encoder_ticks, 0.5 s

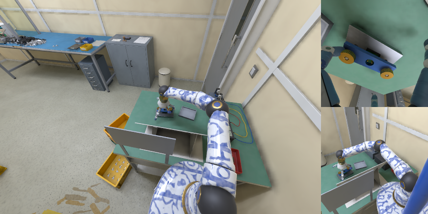R joints 10 77 72 79 -84 68 -29, 609 261 55, 21 5 -98, -13 99 3, 142, tips 0 -76 135, 95 55 129, -96 56 128. Torso joints 595. Base. Head 11 49. Camera 17 162 768, 65 13 -75, 20 -98 0
2157,2923,2866,2947,1095,2820,1719,142,0,-76,135,95,55,129,-96,56,128,595,0,0,2048,2178,2601

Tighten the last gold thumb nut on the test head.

2051,2947,2869,2860,1095,2829,1736,142,0,-42,135,97,56,126,-97,56,127,595,0,0,2049,2178,2601
